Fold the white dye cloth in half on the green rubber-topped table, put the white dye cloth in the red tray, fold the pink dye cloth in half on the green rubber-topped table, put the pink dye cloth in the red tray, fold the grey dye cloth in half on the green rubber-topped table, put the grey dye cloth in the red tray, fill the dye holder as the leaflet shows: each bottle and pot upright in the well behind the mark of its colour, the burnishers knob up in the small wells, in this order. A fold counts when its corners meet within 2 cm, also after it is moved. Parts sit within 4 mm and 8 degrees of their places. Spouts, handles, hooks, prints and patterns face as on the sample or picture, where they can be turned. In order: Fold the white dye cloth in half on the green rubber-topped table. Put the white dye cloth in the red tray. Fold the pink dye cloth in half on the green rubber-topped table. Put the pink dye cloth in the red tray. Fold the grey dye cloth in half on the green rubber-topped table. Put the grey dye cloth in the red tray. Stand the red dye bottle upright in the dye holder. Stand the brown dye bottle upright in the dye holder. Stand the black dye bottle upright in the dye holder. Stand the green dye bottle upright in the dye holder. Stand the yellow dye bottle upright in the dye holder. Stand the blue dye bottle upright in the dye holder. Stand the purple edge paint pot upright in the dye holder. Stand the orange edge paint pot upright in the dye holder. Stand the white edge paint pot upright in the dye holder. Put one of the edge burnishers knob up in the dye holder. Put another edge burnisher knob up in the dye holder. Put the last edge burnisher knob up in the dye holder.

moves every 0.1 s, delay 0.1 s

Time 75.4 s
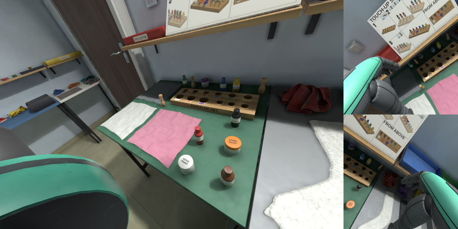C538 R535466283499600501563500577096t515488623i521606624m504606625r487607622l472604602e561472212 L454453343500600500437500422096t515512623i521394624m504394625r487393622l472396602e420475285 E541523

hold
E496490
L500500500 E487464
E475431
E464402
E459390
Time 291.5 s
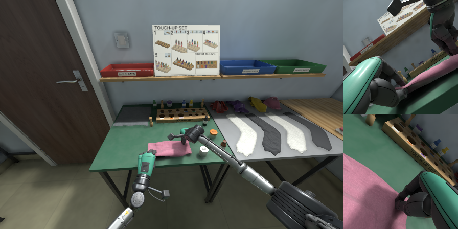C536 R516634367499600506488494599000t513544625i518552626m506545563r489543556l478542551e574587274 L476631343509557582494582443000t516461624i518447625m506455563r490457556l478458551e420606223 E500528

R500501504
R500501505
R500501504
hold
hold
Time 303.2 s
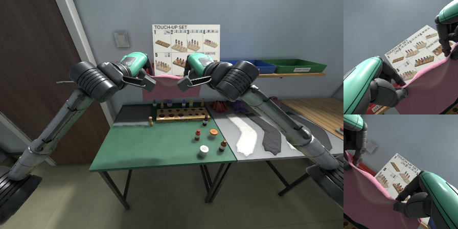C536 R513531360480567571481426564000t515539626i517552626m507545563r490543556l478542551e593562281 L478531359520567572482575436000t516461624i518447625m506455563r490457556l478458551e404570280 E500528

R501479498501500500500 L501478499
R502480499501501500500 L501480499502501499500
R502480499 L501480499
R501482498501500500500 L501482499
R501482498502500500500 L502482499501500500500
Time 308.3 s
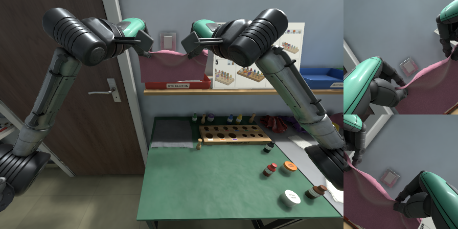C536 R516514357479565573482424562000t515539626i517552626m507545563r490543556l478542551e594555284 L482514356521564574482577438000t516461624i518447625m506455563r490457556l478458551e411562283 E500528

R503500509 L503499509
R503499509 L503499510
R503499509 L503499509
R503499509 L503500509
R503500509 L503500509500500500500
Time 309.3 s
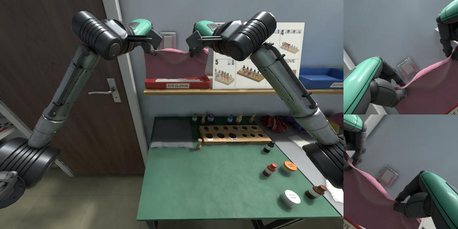C536 R520514368479566572482425563000t515539626i517552626m507545563r490543556l478542551e592555285 L485514367521565573482576438000t516461624i518447625m506455563r490457556l478458551e416560287 E500528

R503500512 L503500512
R503500512 L503500513
R503500513 L503499513
R503499513 L502499513
R503499514 L502499514
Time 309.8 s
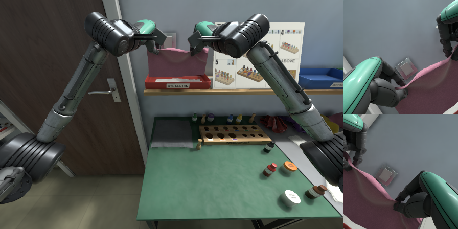C536 R521514374479566572482425563000t515539626i517552626m507545563r490543556l478542551e591554286 L487514374521565573482576437000t516461624i518447625m506455563r490457556l478458551e420559289 E500528

R502500514 L503500515
R502500515 L503500515
R503500515500500500500 L503500516499499500500
R503499516 L502499516
R502499516499500500500 L502499516
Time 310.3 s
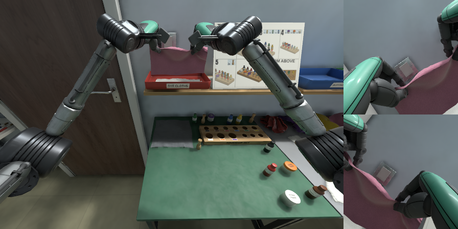C536 R523514383479566572482425563000t515539626i517552626m507545563r490543556l478542551e588553287 L488514382520566572482575436000t516461624i518447625m506455563r490457556l478458551e424556291 E500528

R502500517 L501500517
R502500517 L502500517500500500500
R501500517 L502500518
R501500518e495491504 L501499518500500500500
R501501519500500499500e493490505 L500500519499500500500
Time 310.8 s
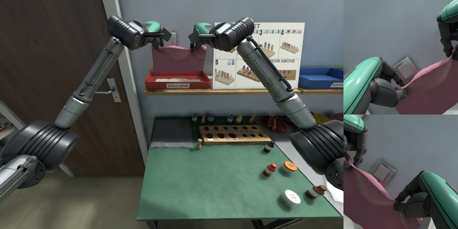C536 R523515392479567571482426564000t515539626i517552626m507545563r490543556l478542551e585549290 L489514392520567572482574436000t516461624i518447625m506455563r490457556l478458551e428553293 E500528

R501500520499500499500 L500501520
R499502521 L500502521499500500500
R500503522499500500500 L500503522
R500505522499500500500 L499503522499500500500
R500504520499500500500 L500505521499500501500
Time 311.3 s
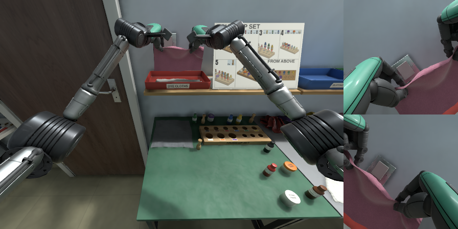C536 R523516404479569570481427566000t515539626i517552626m507545563r490543556l478542551e578545293 L489516403520569570482573434000t516461624i518447625m506455563r490457556l478458551e434547296 E500528

R500505519499500499500 L500505519499500501500
R499506517499500499500 L500506516499500500500
R499508514498500500500 L499507513498500500500
R500509511498500500500 L499509511
R500512509498500499500 L500512509498500500500
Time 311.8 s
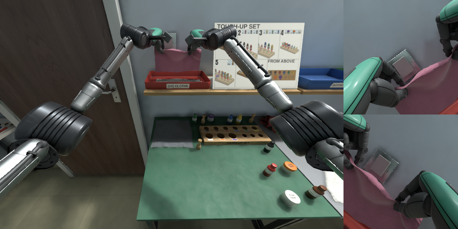C536 R523520412480571567480430568000t515539625i517552626m507545563r490543556l478542551e572541295 L489520412519571568481570432000t516461624i518447625m506455563r490457556l478458551e439543297 E500528

R500516508498499499500 L500517508497501501500
R500519506497499499500 L500518507497501501500
R500519504497499499500 L500518504497501501500
R500516500496499499500 L500517500496501501500
R500514496494499498500 L500514496494501502500
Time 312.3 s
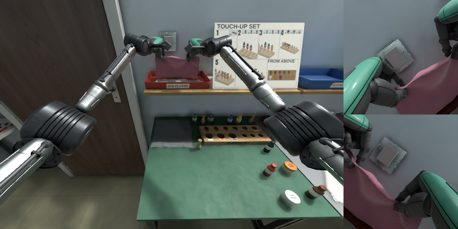C536 R523530415480575563477434572000t515540625i517552626m507545563r490543556l478542551e570542295 L489530414519575563478566428000t516461624i518447625m506455563r490457556l478458551e440544297 E500528

R500512492493499497500 L500512492493501502500
R500511489493498497500 L500511489493502502500e493501500
R501511488493498498500 L500512488493502502500e492502500
R500511488493499498500 L500510489493501503500
R500510489493499498500 L501510489493501503500
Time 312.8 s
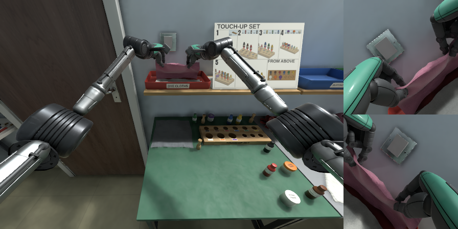C536 R523537409482583553473444579000t515540625i517552626m507545563r490543556l478542551e572544295 L489537409517583553474555421000t516461624i518447625m506455563r490457556l478458551e438545296 E500528

R500509489493498498500 L501509489493502502500
R500508489493498497500 L500509490493502502500
R499508490493499497500 L500507490493502503500
R500507491493499498500 L500507490494501503500
R500506491494498498500 L500506491494501502500
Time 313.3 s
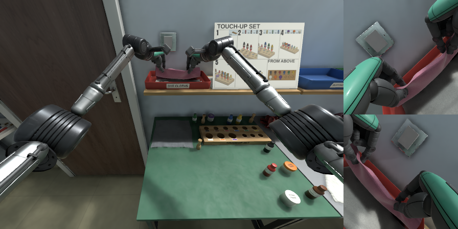C536 R523542403484590541469456584000t515540625i517552626m507545563r490543556l478542551e574544295 L489541403515590542469544416000t516460624i518447625m506455563r490457556l478458551e437545296 E500528

R500505491494498498500 L500507491494501502500
R500505492494499498500 L501505492494502502500
R500505492494499498500 L501505493494501502500
R499504493495499497500 L501503493495501502500
R499504494495499497500 L500504493495501502500
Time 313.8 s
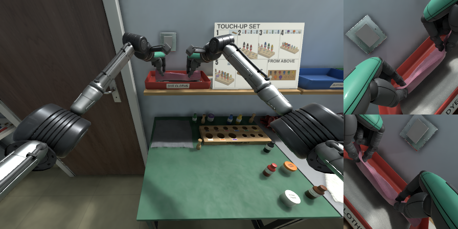C536 R523545399487594532465466587000t514540625i517553626m507545563r490543556l478542551e574543295 L489545399512594532466534412000t516460624i518447625m506455563r490457556l478458551e437544296 E500528

R499504494495499498500 L500503494495501502500
R500503494495499498500 L500503495495501502500
R500503495495500498500 L500503495495501502500
R500503495495500498500 L500504494495500502500
R500504495496500499500 L500504494496500502500
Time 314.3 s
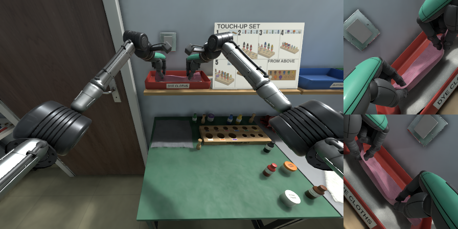C536 R523547396491597523463475590000t514541625i517553626m507545563r490543556l478542551e572541295 L489547396509597523464525410000t516460624i518447625m506455563r490457556l478458551e438543297 E500528

R500502496498500499500 L500502497497500501500
hold
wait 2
R500500500
R500500500499500500500t502516494i502483493m500499503r500499502l500499501 L500500500t500490496i500510495m500501503r500501502l500501501
R500500501t501503498i500497498m500499506r500499504l501499503 Lt500499499i499501499m500502507r500502506l501502505
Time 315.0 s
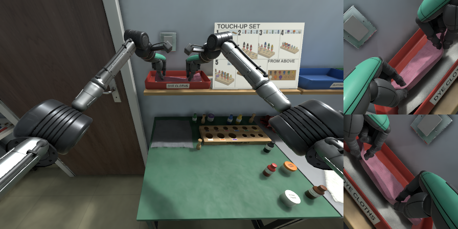C536 R523548395491597521463477590000t514541625i517553626m507545563r490543556l478542551e572541295 L489547395508598521464522409000t516460624i518447625m506455563r490457556l478458551e439542297 E500528

Rt501500499i500500499m500498508r501497507l501497506 Lt499504501i498496501r500501506l500501506
Rt501494499i499506499m500499508r500498508l501498507 L500500500t500509501i499491500r500502508l501502507
R500499500t502497500i500502500m500500506 Lt500508501i499493500m500500502r500501505
R500499500499500500500t501492500i499508500m500500502 L500500501t500508501i499492500m500500502
R500500501t500496500i499503500m500501501l500500501 Lt500502500i500497500m500500502r500500501
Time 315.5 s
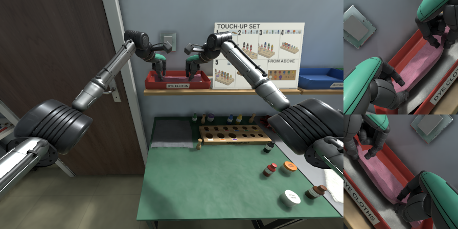C536 R523548395491598520463478590000t515537624i516557626m507543573r490540565l479539559e571540295 L489548395508598521464522409005t515468624i516439625m506457570r490460565l479461559e439542297 E500528

Rt500492500i499508500r500500501 L499500500499500500500t500505500i500494500m500500502r500500501
R500500500500500499500t500493500i500507500 L499500500m500500502
R500499500 Lm500500502
Ri500503500 Lm500500502
hold
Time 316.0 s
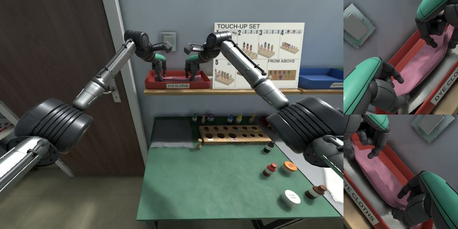C536 R523548396492598519463479590013t515527624i516566625m507544574r490540566l478539559e570540296 L489548395508598520464521409013t515473624i516433625m507457573r490460566l479461559e439541297 E500528

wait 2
R500496499 L500496500
R500492499 L500492499
R499489499501500501500 L500489499501500500500
R499489499 L500488499
R500487499e501491500 L500486499
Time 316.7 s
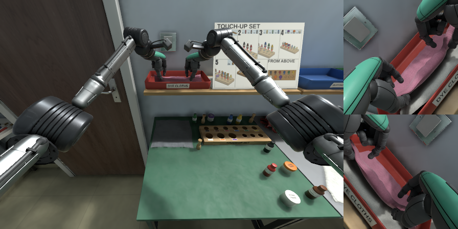C536 R523545396491598520463478590013t515527624i515567625m507544574r490540566l478539559e570538296 L489545395508598520464522409014t515473624i516432625m507457574r490460566l479461559e440539297 E500528

R500485499501500500500 L500485499501500500500
R501484498502501501500 L500485498502499500500
R501484497502501501500 L500483497502499499500
R502484495502501501500 L498483495502499499500
R502484493503501501500 L498484494503499499500
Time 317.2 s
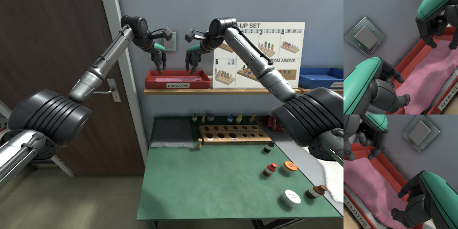C536 R522537395491597522464476590013t515527624i515567625m507544574r490540566l478539559e570534296 L488537395508597522465524409014t515473624i516432625m507457574r490460566l479461559e439536297 E500528

R503485493503501501500 L497486493503499499500
R504487493502501501500 L498487492502499499500
R504488493502501501500 L498488492502499499500
R504489492502501501500 L498489492502499499500
R504491493 L498492493502499500500
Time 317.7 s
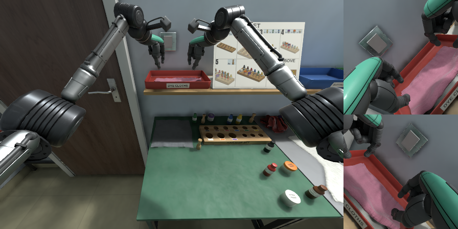C536 R524529392489596527466471589013t515527624i515567625m507544574r490540566l478539559e575534295 L487529391510596528468529410014t515473624i516432625m507457574r490460566l479461559e435537297 E500528

R503493494501500500500 L498493494
R501496497501500500500 L499496497
R501499499 L500497499500500499500
hold
hold
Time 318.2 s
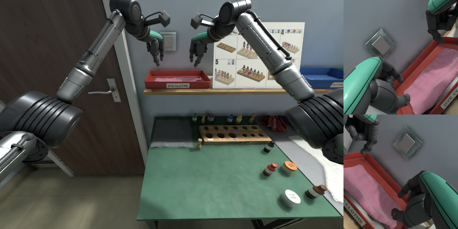C536 R525527390489595529467469589013t515527624i515567625m507544574r490540566l478539559e576534294 L486526390510595529468531410014t515473624i516432625m507457574r490460566l479461559e434537297 E500528

hold
hold
R499499499 L500500499
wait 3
B496501500
B484503500
R499498498 B468505500
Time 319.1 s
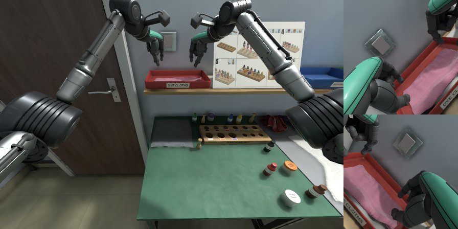C536 R525528389489595528467470589013t515527624i515567625m507544574r490540566l478539559e576534292 L486528389510595528468530410014t515473624i516432625m507457574r490460566l479461559e433537294 E500528

B455507499
B449508499
B451508499
B460507500
L500504506 B476504500
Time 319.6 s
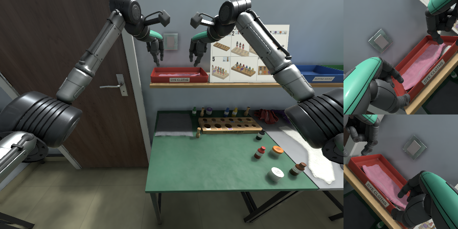C536 R525527384489595529467469589013t515527624i515567625m507544574r490540566l478539559e576536291 L486527384510595530468532411014t515473624i516432625m507457574r490460566l479461559e434538294 E500528

hold
hold
hold
hold
hold
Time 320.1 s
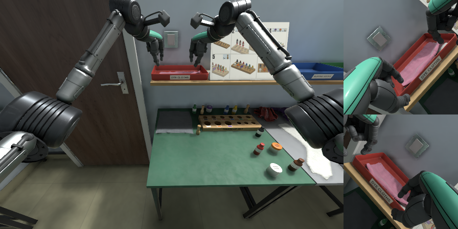C537 R526530389489595528466470589013t515527624i515567625m507544574r490540566l478539559e577537293 L487530389510595529469530410014t515473624i516432625m507457574r490460566l479461559e435539295 E500528

hold
hold
hold
hold
hold
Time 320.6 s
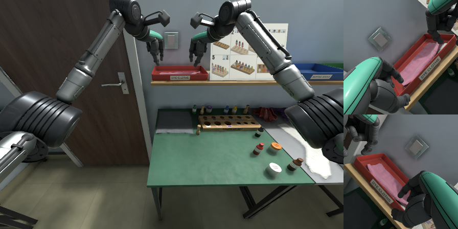C536 R529526386489595528467470589013t515527624i515567625m507544574r490540566l478539559e580533291 L490526386510595529468531410014t515473624i516432625m507457574r490460566l479461559e438536293 E500528

R500506494501501500500 L500506494t500499500
R500513489t500501500 L500513490501499500500t500497500i500501500
R500519488501502500500t500505499i500495499r500500499 L500519489502499500500t501491498i501507499m500500498r500500498l500499499
R500519489502502501500t500502500i500498500r500501500 L500519489502499499500t500498500i499503500m499500500r501500500l500500501
R499520488502502501500t500504499i500496499 L500521488501499499500t500497500i500502500r501500500l501500500
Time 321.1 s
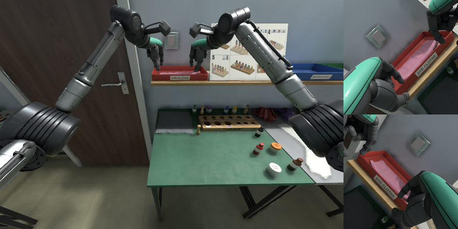C536 R529532382490595531469468589010t515529624i515565625m507544574r490540566l478539559e584538289 L490531383510594531469533411007t515468624i516436625m507457573r490460565l479461559e435542293 E500528

R500521487501502501500t500500501i500500501 L499521488501499499500t499502501i499499501m500500501r500500501l500500501
R500523487501502500500t500501500i500498500 L500523488501499500500t500499500i500501500
R500525488502502500500t501506499i501493499m500500498r500500498l501501498 L500525489502498500500t501494498i501507498m500500498r499500498l500499498
R500527490502503501500t500501500i500499500m499500500r500499500l501500500 L500528491502498499500t500501500i500501500m500500501r499500500l501500500
R500529492502503501500t500505499i500495499m500499500r500500499l501500500 L499529492502498499500t500496499i500504499m500499500r500500499l501500500
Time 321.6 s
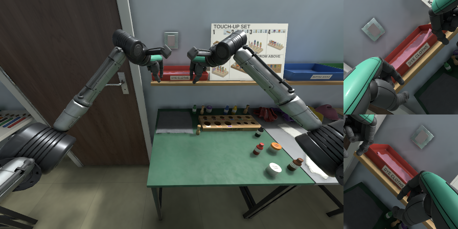C536 R529545376490593535474464589003t516533623i516559625m506544573r490541565l479539558e593550284 L490545376511593535473537411002t516466623i516440624m506457573r490460565l479461558e427556288 E500528

R499532493502502501500t499498501i499501501m500500502r500500501l500500501 L499532493t499502501i499497501m500499501r500500501
R497534494t499500500i500499500m500500501e509516490 L499534495501500500500t500498501i500502501
R496537495501501500500t500505499i501494498m500500499r500500499l500500499 L497537496502500499500m500500501r500500501
R494538496502502500500t500503500i500497500m499500500r500500501l500500501 L495539496t500496500i500504500e486520484
R493541496t500503501 L494540496502500499500t500498499
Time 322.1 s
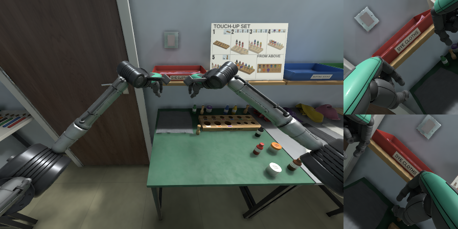C536 R528562373490592538476461589000t515535623i516556624m506544574r490541565l479539559e596558279 L489562374511592538474540412002t515465624i516440626m506456574r490460566l479461559e423565283 E500528

R492541497502501501500t500501501i500500501m500500501r500500501 L493540497t500493498i501507498m500500499r500500499l500500499
R493542498502501501500t500503501i500497501 L494542498501500500500t500496500i501505500m499500500r501500500l500500501
R494542499t500505500i501496500 L496542499502500500500t500498501m499500500r500500501
R497541502501501500500t500505500i501495500 L497541502t500499501i500502501m500500501r500500501l500500501
R498539505501502500500t500503499i501495499e494513495 L497540506t500497500i500504500
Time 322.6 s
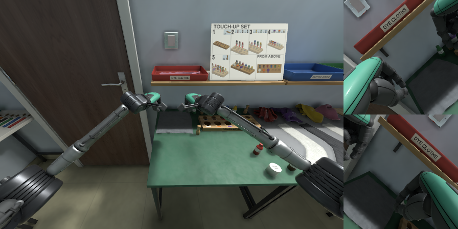C536 R524586373490591541479458588000t515540625i517553626m506544574r490540566l478539560e595570274 L486586373512591541474542413000t515460624i517446626m506456574r490460566l479461560e418577273 E500528

R498538509t500508497i501490497m500500498r500500498l501500498e492511498 L498538511t500497499i500503499m501500500r500500499l500500499
R498537513500501500500t501515495i502484494m500500497r500500497l501500497 L499537514t501490497i502510496m500500497r500500498l500500498
R499536516t500507498i501493498m500500497r500500497 L499535515t501490497i502511496r500500497l501500497
R499533517500501500500t501505499i501495499m500500497r500500497l501500497 L499533516t500495499i501505499m500500497r500500497
R499531516t501504498m500500497r500500497 L499531516t500496499m500500497r500500497l501500497
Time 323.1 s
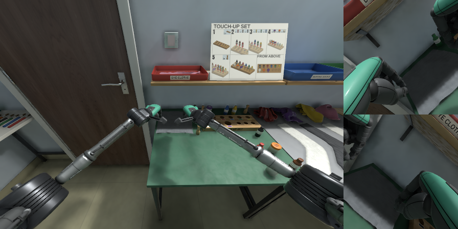C536 R524605380491591541480458589000t514541625i517551626m506544571r490540563l479539557e589576274 L486605380512591540474542413000t515458624i517448626m506456572r490460564l479461557e422581272 E500528

R499529515500501500500i501496498m500500497l500501498 L500529516i500504499m500500497r500500497
R500527514t500504498i500498499r500501499 L499527514m500500497r500499498l500499498
R500526511501501500500t500504499i500499500m500500501r500501500l500501501 L499525512i501505498
R500524510501501500500m500500502r500500502l500500502 L499524510
R500522509m500500503 L500522509
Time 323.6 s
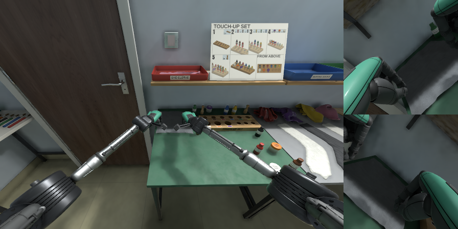C536 R523620387492591541482458589000t514539625i517550625m506544570r490541562l479540556e580579275 L485620387512591540474542413000t515459624i517448626m506456568r490459561l479460555e429582274 E500528

R501520508t501506498i501497499m500500501r500500501 L500520508
R501519507m500500499r500500499l500500499 L500519508
R500518507i501497499m500500498 L500518508
R500517507t500504499i500499500 L500517507t500496498i500504499
R500510504m500500501l501500500 L500510504
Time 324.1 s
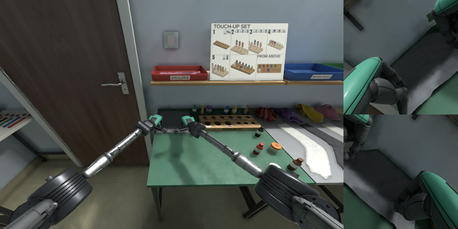C536 R523630391492591541482458589000t515539624i518550625m506544569r490541562l478540556e574580276 L485629391512591540474542413000t515459624i517448626m506456568r490459561l479460555e435582276 E500528

R500503501m500500501 Li501504499
Rt501505498i501498499
Rm500500499r500501499
Rl500500499 L499500500
Rt500503499i500501500l500500499 L499501500
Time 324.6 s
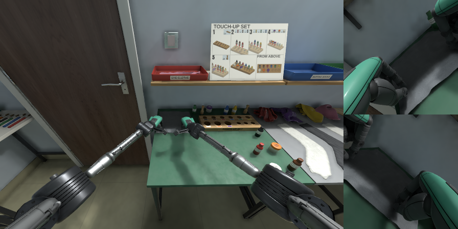C536 R524631391492591542482458589000t515539624i518550625m506544570r490541562l479540556e572580277 L486631392512591541474542413000t515459624i517448626m506456568r490459561l479460555e437581277 E500528

R500500500i500501500m500500501r500500501l500500501 L500501500
R500501500 L500502500
L500502500
Rt501511496i501492496 Lt500497499
R500501500t502518493i502485493m500500497r500500498l500500498 L500501500
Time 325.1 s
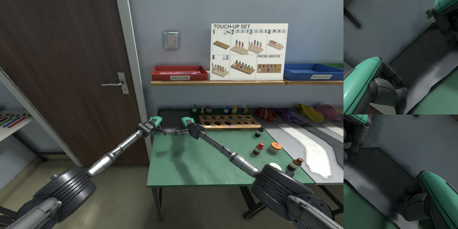C536 R524632391492591542482458589000t514539624i518549625m506544570r490541562l479540557e572580277 L485632392512591541474542413000t515459624i517448626m506456568r490459561l479460555e437581277 E500528

Rt502519493i502485493r500500497 L500502499
Rt503520493i503486493m500500497l501501498 L500502499
R501501500i503486493m500500497r500500497l501501498 L501502500
Rm500500497l500501498 L500502500
R500501500i504483493m500500497r499501497l500500498 L500502500t500496499
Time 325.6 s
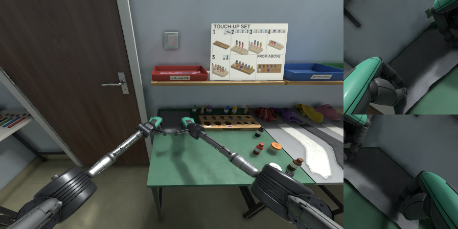C536 R524632391492591542482458589000t513542624i517550625m506544566r490541559l479541553e572580277 L485633392512591541474542413000t514459624i517448626m506456568r490459561l479460555e438581277 E500528

Rm500501498l500501498 Lt501490497i501510496
Rt504518494i504482492m500501498 L500502500t502484494i502517493m500500499r499499498l500500499
Rr500501499l500501499 Lt502483493i502517492m500500497l500499498
Li502517493r500499497
Rr500501499 Lt502484494m500500497r500499497l500499498
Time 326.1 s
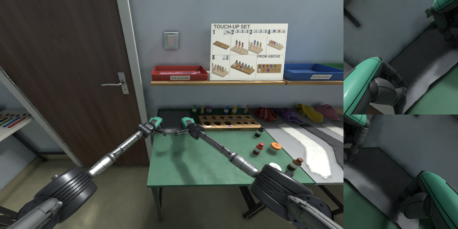C536 R524632391492591542482458589000t512542624i517551625m506545563r490543556l478542551e572580277 L485633392512591541474542413000t514457623i520449625m506456566r490458559l478459553e438582277 E500528

Li500517492m500499498l500499498
Lt503484494m500499498r500499498
L499502501
hold
hold
R500502501 L500503500
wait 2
L499502501
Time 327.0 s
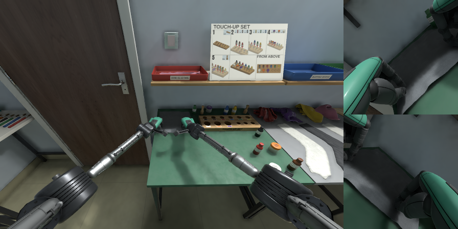C536 R524632392492591542482458589000t512543624i517551625m506545563r490543556l478542551e571580277 L486634392512591541474542413000t513456623i517448626m506455563r490457556l478458551e438582277 E500528

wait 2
Lt504484494
R500501498 L499502498
R500501495 L499503495
R500501492 L499502492
R500501491 L499502491
R500501490 L499502490
R499501491 L500502491
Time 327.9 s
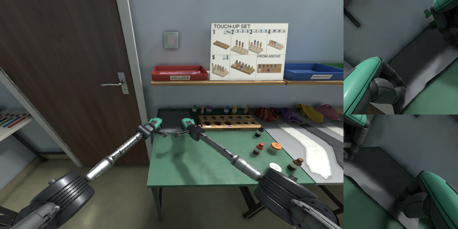C536 R524632388492591542482458589000t512544624i517551626m506545563r490543556l478542551e574583274 L485634389512590541474543413000t512455623i516447626m506455563r490457556l478458551e435584273 E500528

R500501491 L500502491
R500501491 L500502491
R500501491 L500502490
R499501491i504480492 L500503490
R500501491 L500503491
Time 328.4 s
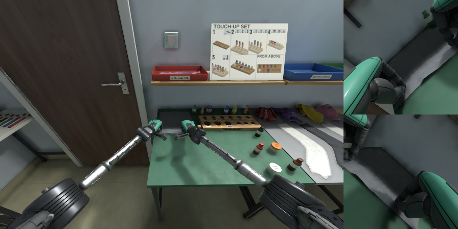C536 R524632384492590542482457589000t512544624i516552626m506545563r490543556l478542551e577584272 L485634385512590541474543413000t512454623i516447626m506455563r490457556l478458551e433587270 E500528

R500501491 L500502491
R500501491 L499502490
R500501491 L499503490
R500501493 L500503493
hold
